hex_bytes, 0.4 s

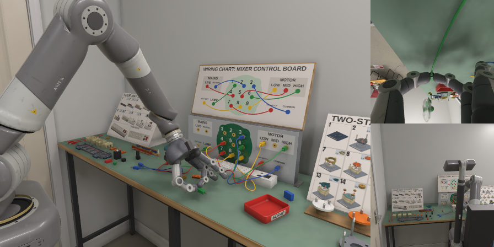R 41 383 736, 43 84 -34, 74 -11 66, 4, tips 0 -16 159, 30 108 170, 0 11 160, -30 100 174. Base. Camera 416, 0 22 98, 100 1 0

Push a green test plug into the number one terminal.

6338A950077E80E73BFFF8008008008008008008008008008007F0808800800800
